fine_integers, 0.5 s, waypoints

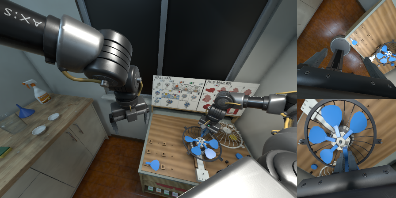R 344 -525 1030, 0 0 -100, 91 42 0, 11. L 381 -62 1302, 0 0 -100, 0 -100 0, 110. Base. Head -22 39. Camera 129 -33 1637, 72 -29 -63, -37 -93 0
34370,-52516,103012,-16895,-26468,-57,1083,38104,-6175,130245,31416,-1,-1,11000,0,0,0,-3806,6800

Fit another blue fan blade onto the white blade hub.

33490,-53561,101336,-16255,-26873,60,0,38177,-6121,130227,31412,-10,1,11000,1,-1,-3,-3814,6805
